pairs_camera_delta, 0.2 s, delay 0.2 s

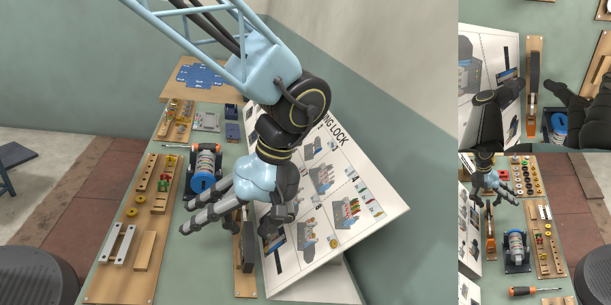R 41 149 513, -17 83 53, -99 -13 -11, 35, tips 0 -30 176, 30 125 157, 0 28 178, -30 122 159. Camera 487, 12 -83 -54

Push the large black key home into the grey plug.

position x=-3 y=+16 z=+10 rotation rx=+0.2 ry=-0.2 rz=+0.4 grip=-8 thumb thumb_x=+0 thumb_y=+5 thumb_z=+0 index index_x=+0 index_y=+0 index_z=+0 middle middle_x=+0 middle_y=-4 middle_z=+0 ring ring_x=+0 ring_y=+2 ring_z=-2
